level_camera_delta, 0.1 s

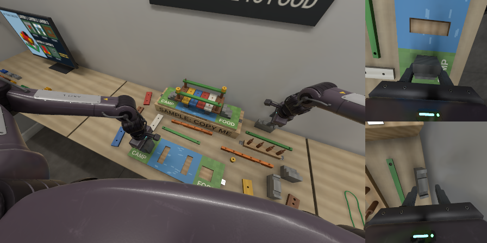R 493 562 384, 16 94 29, 46 -33 83, 47. L -189 603 252, 1 100 -1, -40 -1 -92, 56. Base. Head 8 56. Camera 656, 0 83 56, 100 0 0

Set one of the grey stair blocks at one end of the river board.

R500500500 L500504499500500500490 B500500500
